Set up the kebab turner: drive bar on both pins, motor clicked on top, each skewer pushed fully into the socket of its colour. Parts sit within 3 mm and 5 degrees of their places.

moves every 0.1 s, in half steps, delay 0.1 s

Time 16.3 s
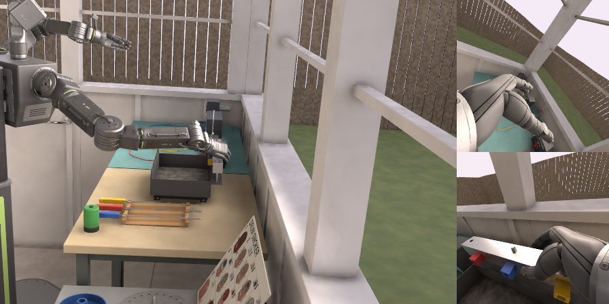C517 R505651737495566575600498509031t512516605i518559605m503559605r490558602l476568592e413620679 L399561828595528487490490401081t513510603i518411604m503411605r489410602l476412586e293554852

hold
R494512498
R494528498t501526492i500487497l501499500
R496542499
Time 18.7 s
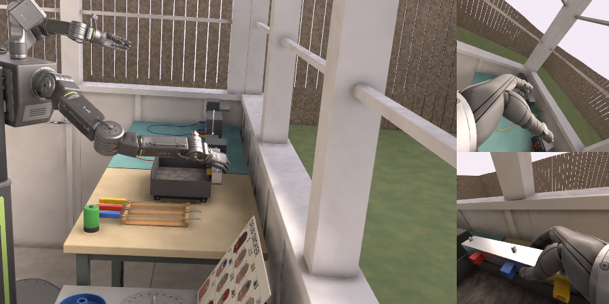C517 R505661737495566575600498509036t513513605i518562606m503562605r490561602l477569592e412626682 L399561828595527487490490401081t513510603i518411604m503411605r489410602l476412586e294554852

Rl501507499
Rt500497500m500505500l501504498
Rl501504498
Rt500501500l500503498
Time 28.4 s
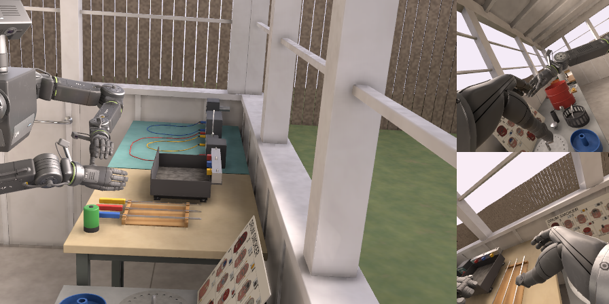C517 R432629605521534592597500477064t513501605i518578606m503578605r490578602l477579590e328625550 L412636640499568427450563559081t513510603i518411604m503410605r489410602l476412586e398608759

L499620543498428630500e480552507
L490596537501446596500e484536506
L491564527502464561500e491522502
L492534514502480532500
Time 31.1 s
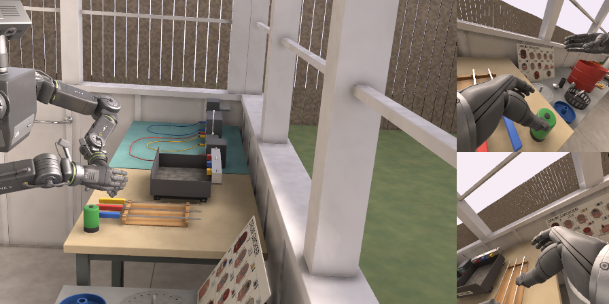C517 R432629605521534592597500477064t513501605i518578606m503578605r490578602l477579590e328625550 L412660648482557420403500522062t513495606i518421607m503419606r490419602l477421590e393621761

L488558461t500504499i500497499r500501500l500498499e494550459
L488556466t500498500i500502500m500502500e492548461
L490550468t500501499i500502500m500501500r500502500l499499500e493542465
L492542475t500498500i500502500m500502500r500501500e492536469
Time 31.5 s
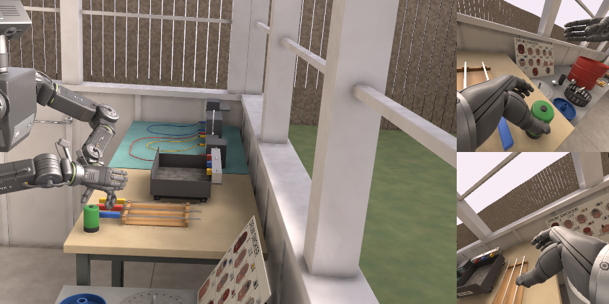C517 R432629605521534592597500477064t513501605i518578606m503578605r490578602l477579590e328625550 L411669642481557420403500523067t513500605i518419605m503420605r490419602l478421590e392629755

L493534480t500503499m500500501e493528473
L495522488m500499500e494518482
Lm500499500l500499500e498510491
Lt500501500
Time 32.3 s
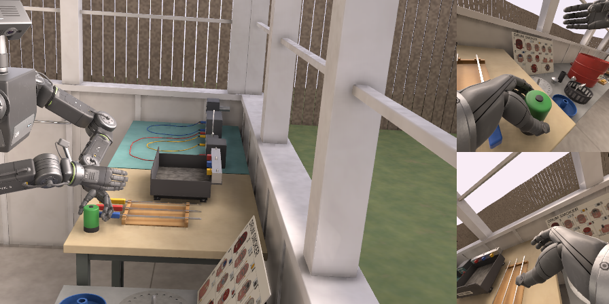C517 R432629605521534592597500477064t513501605i518578606m503578605r490578602l477579590e328625550 L410676638482557420403500522062t513497604i518423605m504423605r490423602l477424591e390634751

Lt500494500i500505500m500505500r500505500l500504500
Li500505500m500505500r500505500l500505500
Lt500495500i500505500m500505500r500505500l500505500
Lt500501500i500505500m500505500r500505500l500505500
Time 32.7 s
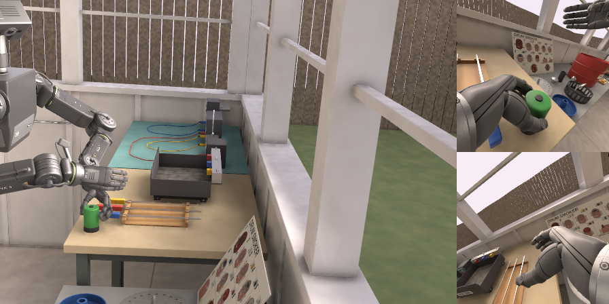C517 R432629605521534592597500477064t513501605i518578606m503578605r490578602l477579590e328625550 L410676638482557420403500522050t513492604i517430605m504429605r490429602l477430592e390634751

Li500505500m500505500r500505500l500505500
Li500505500m500501500r500505500l500505500
Li500505500m500499500r500505500l500505500
Lt500498500i500501500m500501500r500505500l500502500
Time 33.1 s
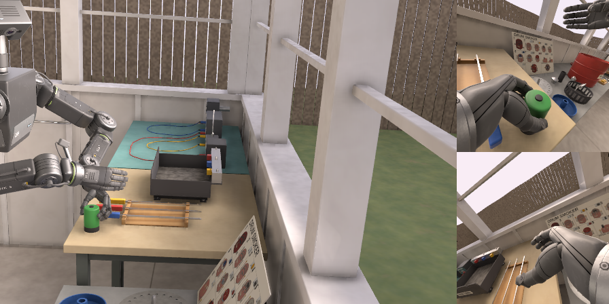C517 R432629605521534592597500477064t513501605i518578606m503578605r490578602l477579590e328625550 L410676638482557420403500522045t513492604i517435605m504434605r490435602l477436592e390634751

Lt500486499i500505499m500504499
Lt501475496i500511498m500507499
Lt502467492i500515496m500508498r500504499
Lt502470493r500505499
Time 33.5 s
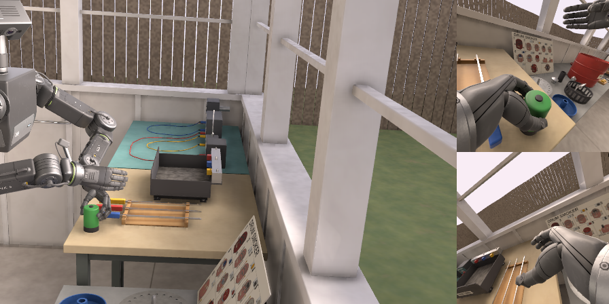C517 R432629605521534592597500477064t513501605i518578606m503578605r490578602l477579590e328625550 L410676638482557420403500522042t513490604i518437605m504435605r490438602l477439592e390634751

Lt502469492i499518496m500510498l500502500
Lt501469492
hold
hold
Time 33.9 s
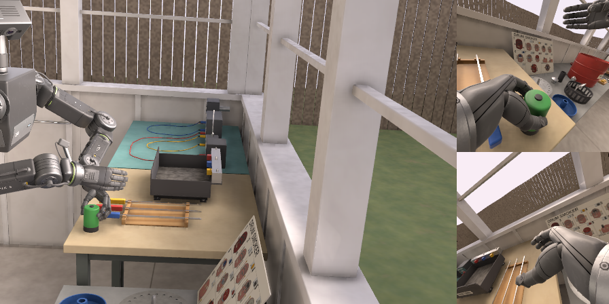C517 R432629605521534592597500477064t513501605i518578606m503578605r490578602l477579590e328625550 L410676638482557420403500522041t514490604i517437605m503436605r489438602l477440592e390634751

hold
L499478502
L501456502
L508422510498496499500e526448513
L517402523498494499500
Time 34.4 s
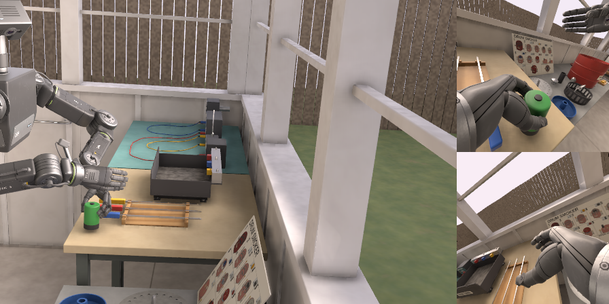C517 R432629605521534592597500477064t513501605i518578606m503578605r490578602l477579590e328625550 L410672638482557420402500522041t514490604i517437605m503436605r489438602l477440592e391633751

L535396547500488500500
L554404568500482500500t500469492r501505499
L569420585500478500500e495430565
L578432595500474500500e486436569
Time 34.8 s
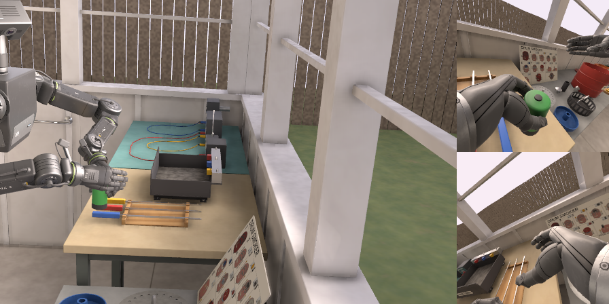C517 R432629605521534592597500477064t513501605i518578606m503578605r490578602l477579590e328625550 L417657645488557419401500515041t513490604i517437605m503436605r489438602l477440592e394622757

L581440598500474500500e480440567
L583444601500472500500e477444564
L583444601499472498500e474446557
L585444601499472498500
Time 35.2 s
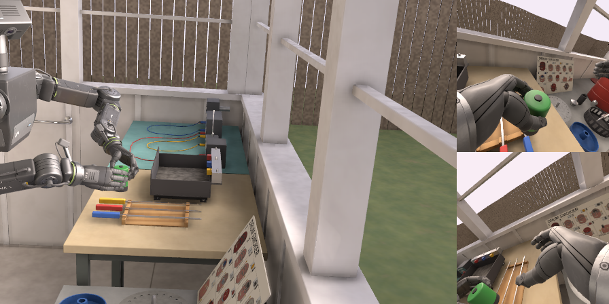C517 R432629605521534592597500477064t513501605i518578606m503578605r490578602l477579590e328625550 L431647661499557418400499500041t513490604i517437605m503436605r490438602l477440592e392612768

L585446601501472498500
L585452601500472500500
L585458601500472500500
L585466601500470500500e478468529
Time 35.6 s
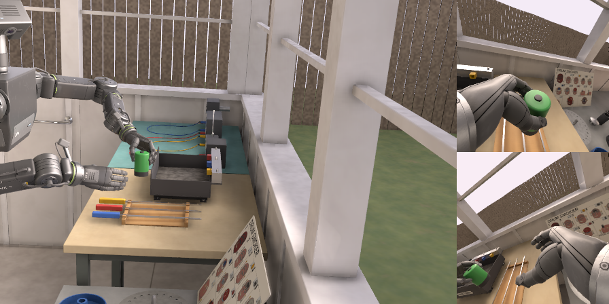C517 R432629605521534592597500477064t513501605i518578606m503578605r490578602l477579590e328625550 L445639677512557419401500485041t513490604i517437605m503436605r490438602l477440592e387604776

L585472601500470500500e481470524
L585478601500470500500
L583486601500472500500
L583490599501472498500
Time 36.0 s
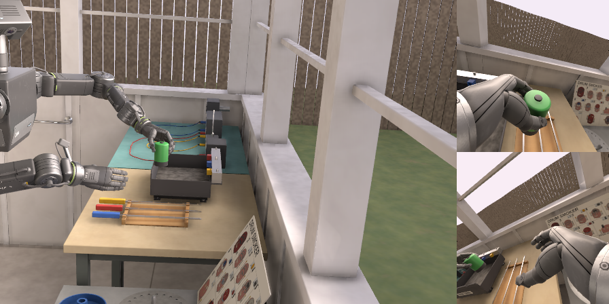C517 R432629605521534592597500477064t513501605i518578606m503578605r490578602l477579590e328625550 L459635693525557422405500469041t513490604i517437605m503436605r490438602l477440592e384599781

L583496599501472498500t499469492i500517496
L583500599501472498500e502492499
L583504599500472500500
L583504599500470500500
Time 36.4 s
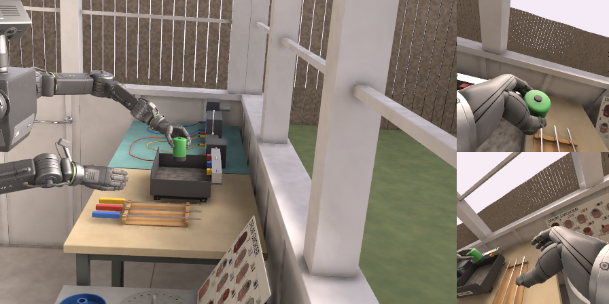C517 R432629605521534592597500477064t513501605i518578606m503578605r490578602l477579590e328625550 L473635709537557427411500455041t511490604i518437605m503435605r489438602l477440592e382598782

L584504597500470500500
L582504596500470500500
L582504596500472500500
L582504596500472500500t502469492
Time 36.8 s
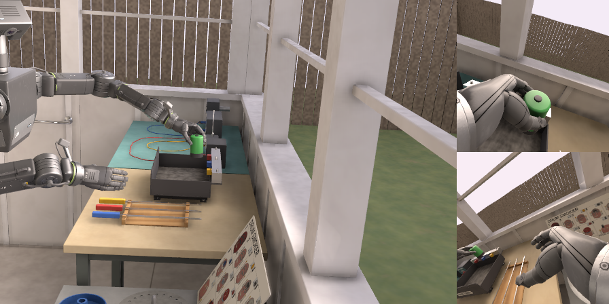C517 R432629605521534592597500477064t513501605i518578606m503578605r490578602l477579590e328625550 L488635725548557433419499442041t511490604i518437605m503435605r490437602l477440592e384598780

L579504593501472498500e535500464
L574504586502474499500
L560502570502478499500
L546500554500484500500
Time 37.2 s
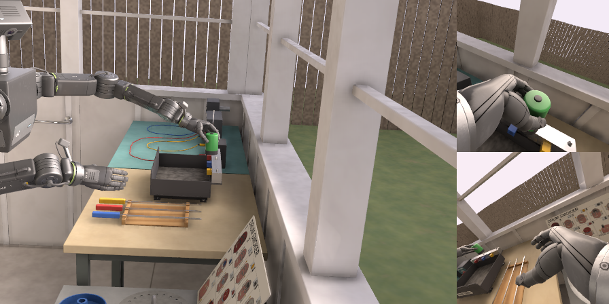C517 R432629605521534592597500477064t513501605i518578606m503578605r490578602l477579590e328625550 L501637740557557441428500431041t511490604i518437605m503435605r490437602l477440592e389598775

L525500531500490500500
L510498515
Lt503469492
hold
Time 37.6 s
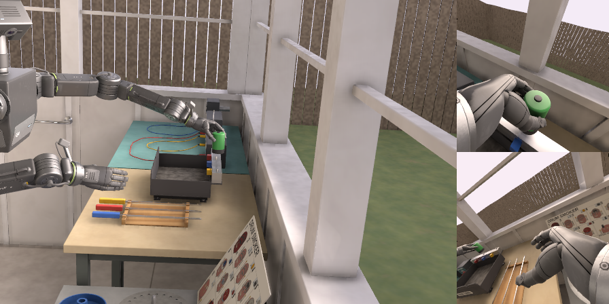C517 R432629605521534592597500477064t513501605i518578606m503578605r490578602l477579590e328625550 L506637745560557444432500427041t511490604i518437605m503435605r490437602l477440592e392598772

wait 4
L496498499
hold
hold
L493510502504500501500
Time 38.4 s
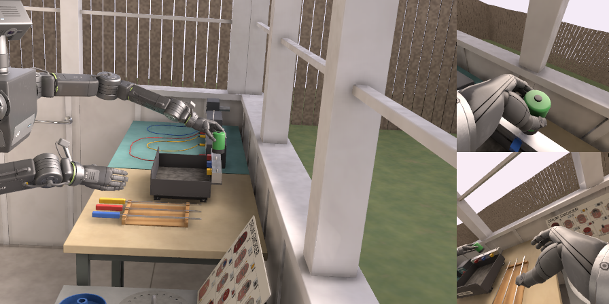C517 R432629605521534592597500477064t513501605i518578606m503578605r490578602l477579590e328625550 L506637745560557444432500427041t512490604i518437605m503435605r490438602l477440592e392598771

L491522504505500503500
L490530506505500503500
L493530504503500503500
L493528502
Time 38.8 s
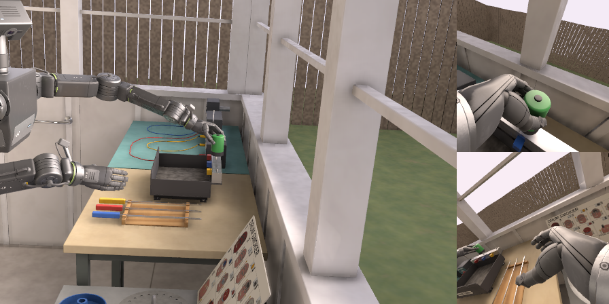C517 R432629605521534592597500477064t513501605i518578606m503578605r490578602l477579590e328625550 L505640746559559445432500427041t512490604i518437605m503435605r490438602l477440592e392599771

L496524501
L496516501
hold
hold
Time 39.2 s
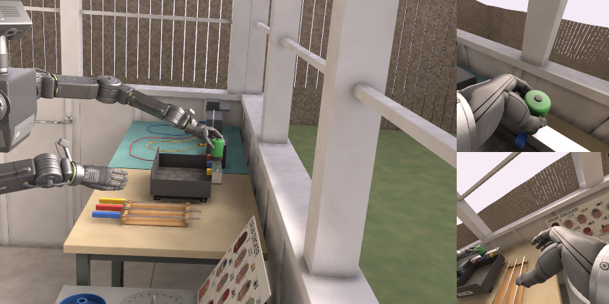C517 R432629605521534592597500477064t513501605i518578606m503578605r490578602l477579590e328625550 L505644746559560446432500427041t512490604i518437605m503435605r490438602l477440592e392601771

hold
Lt504463489i499520495m501511497r500506498
L498502499t506453480i499526491m501515495r500508498
L498508499t506452479i499527491
L496512499t505450478i500529490m500518495l500503500
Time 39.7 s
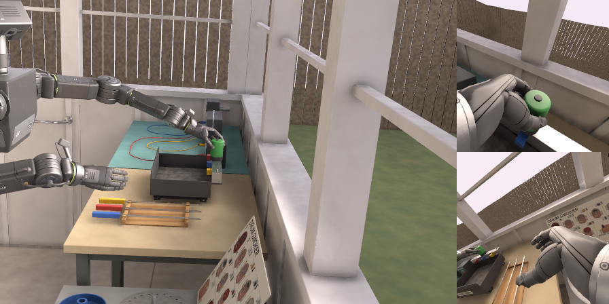C517 R432629605521534592597500477064t513501605i518578606m503578605r490578602l477579590e328625550 L505645746559560446432501427040t513489604i517437605m504436605r489438602l477440592e392602771

L496516499
L496520499
L498524499
L498528499
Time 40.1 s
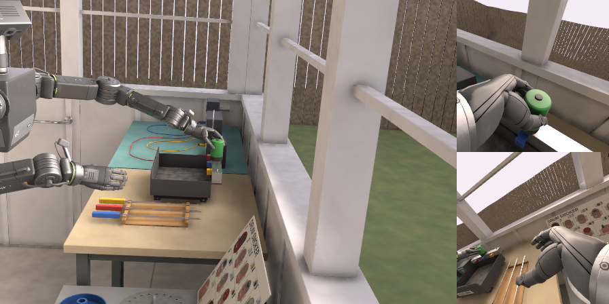C517 R432629605521534592597500477064t513501605i518578606m503578605r490578602l477579590e328625550 L505645746559560446432501427040t515489605i519437606m503436605r489438602l477443592e392603770

L498532499
L500536500t503450477m500517495r500506499
L501538498
L500500500499500502500
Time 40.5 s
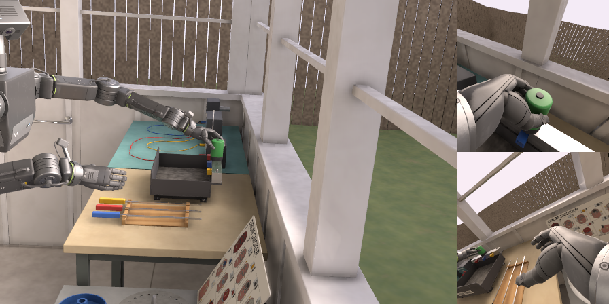C517 R431629605521534592597500477064t513501605i518578606m503578605r490578602l477579590e329625550 L504646746560559446432502427039t518488605i520436606m504436605r489439602l477443592e392604770

hold
hold
hold
hold
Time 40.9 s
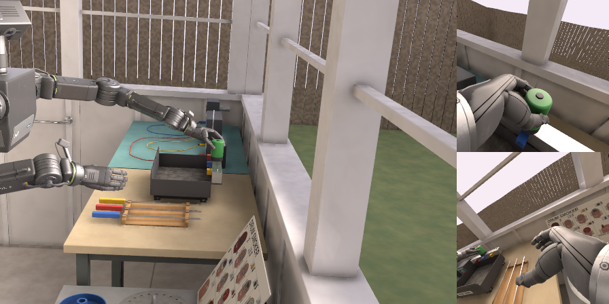C517 R432630605521534592597500477064t513501605i518578606m503578605r490578602l477579590e329625550 L505646746560559446432502427039t517488605i520437606m504436605r489439602l477443592e392604770

hold
L497498497499500504500
L499494498
L499490498
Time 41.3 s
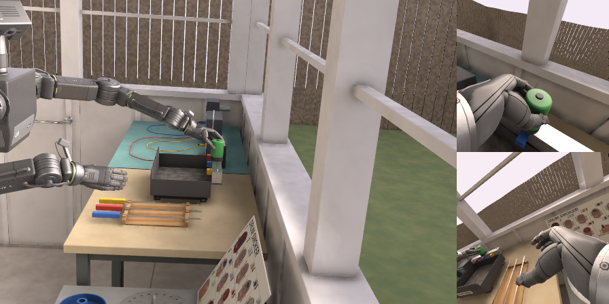C517 R432629605521534592597500477064t513501605i518578606m503578605r490578602l477579590e328625550 L505646746559560446432502427039t517488605i520437606m503436605r489439602l477443592e392603771

L497486497
hold
hold
Lt505451476r502507499
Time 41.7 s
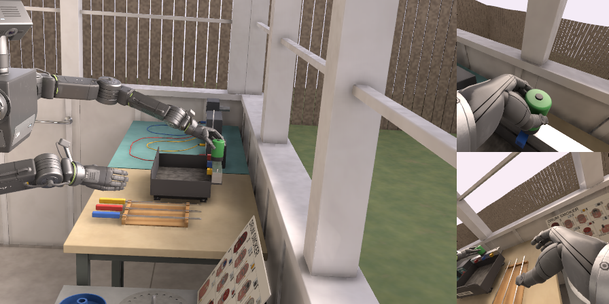C517 R432630605521534592597500477064t513501605i518578606m503578605r490578602l477579590e328625550 L505645746559560446432500427040t516488605i519437606m503435605r488438602l477443592e392602771

hold
hold
hold
L496498499
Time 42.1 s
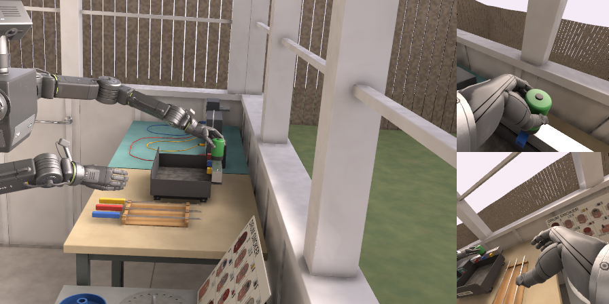C517 R432629606521534592597500477064t513501605i518578606m503578605r490578602l477579590e328625550 L505644746559560446432501427039t516488605i519437606m503435606r489438602l477443592e392602771

L496502499t503460485i498523493m501513496r501506499
Lt501485498i499508499m500505499r500502500
Lt500501500i500499500m500499500r500499500l500499500
Lt500501500m500499500r500499500l500498500
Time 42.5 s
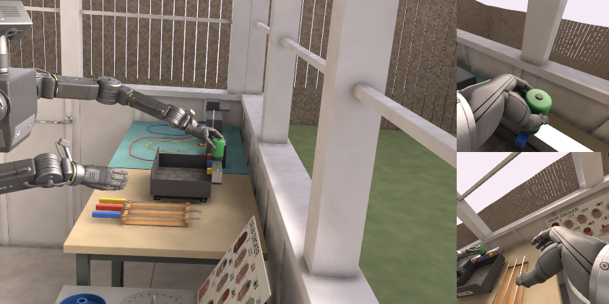C517 R432629606521534592597500477064t513501605i518578606m503578605r490578602l477579590e328625550 L505645746559560446432501427040t516489605i519436606m503435606r489438603l477443592e392602771

L494498498t501501500i501498500m500498500r500498500l500497500
Lt501501499i500498500m500498500r500497500l500497500
Lt500504499i500494500m500494500r500494500l500493500
Lt498507499i499490499m500490499r501489499l500485500
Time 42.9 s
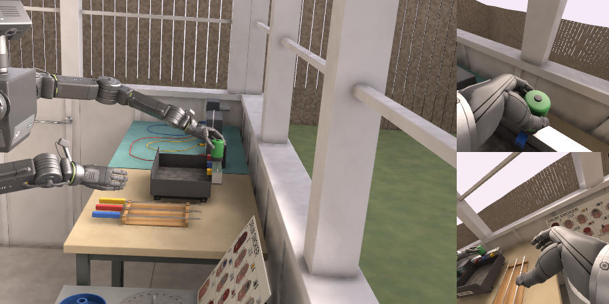C517 R432629605521534592597500477064t513501605i518578606m503578605r490578602l477579590e328625550 L505645745559560446432501427046t516491605i519434606m503432606r489435603l477441592e392602771

Lt498509500i499488500m500487500r501487499l500483499
Lt498506501i499493500m500492500r501492500
Lt498502501i499498500m500498500l500495498
Lt499499500m500503499
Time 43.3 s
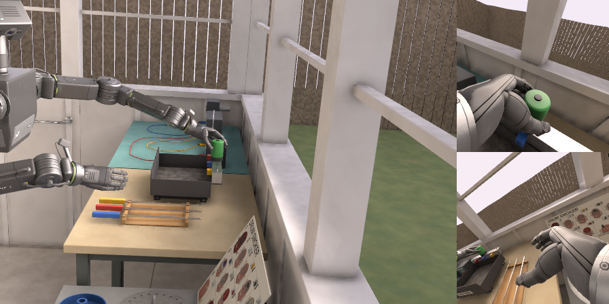C517 R432629605521534592597500477064t513501605i518578606m503578605r490578602l477579590e328625550 L505645745558560446432500427066t514500604i518422606m503420606r489423602l477423591e392603771

Lm500503500
L498498501
hold
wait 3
L490486508i500499500m500499500r500499500l499496499
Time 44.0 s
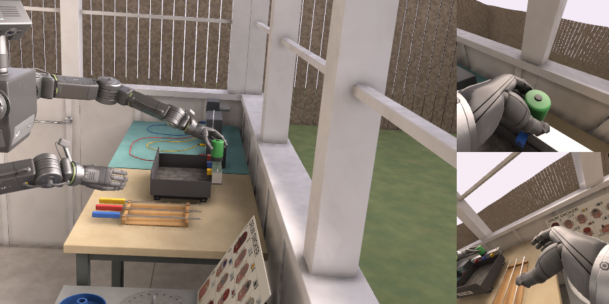C517 R432629605521534592597500477064t513501605i518578606m503578605r490578602l477579590e328625550 L505645746558560446432500427063t513499604i518423606m503423606r490423603l477424591e392602771

L484470514t499502500i500498500m500498500r500498500l499495498
L473450524
L467436531i500498500m500498500r500498500e471460540
L463430531t500501500m500498500l500497499e468456541
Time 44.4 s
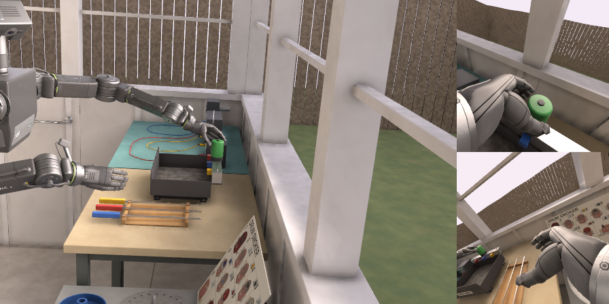C517 R432629605521534592597500477064t513501605i518578606m503578605r490578602l477579590e328625550 L503640748559560446432500427066t512500604i518421606m503421606r490421603l477422591e390601773

L463430531t500501500i500498500r500498500
L468440527500500500500i500499500l500497499
L476454520
L484472512
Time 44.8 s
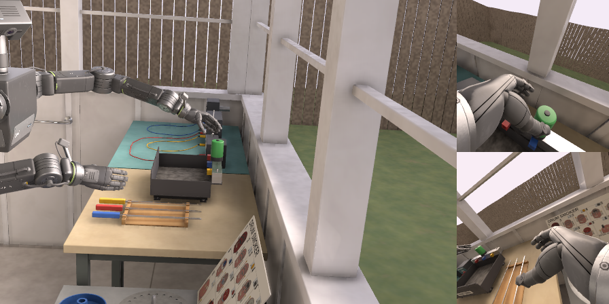C517 R432629605521534592597500477064t513501605i518578606m503578605r490578602l477579590e328625550 L497630753559560446432501427069t512502604i518419606m503420606r490419603l477419589e384594780

hold
L495494503
hold
hold
hold
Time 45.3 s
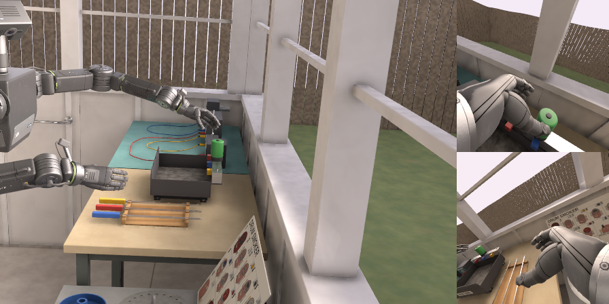C517 R432629605521534592597500477064t513501605i518578606m503578605r490578602l477579590e328625550 L496627754559560446432500427069t512502604i518419606m503420606r490419603l477419589e382592782

hold
L499498502
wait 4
R498496501 L496494501
R498486501e502488501 L496486499e502486499
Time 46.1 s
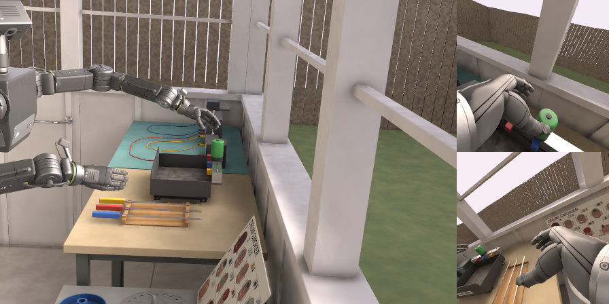C517 R432629605521534592597500477064t513501605i518578606m503578605r490578602l477579590e328625550 L496627754559560446432500427069t512502604i518419606m503420606r490419603l477419589e382592782

R498472501e502474501 L498472501e502472499
R496456499e502456501 L498456499e503456497
R496444499e502444499 L498442501e503444497
R496430499e503436497 L496430499e502438499
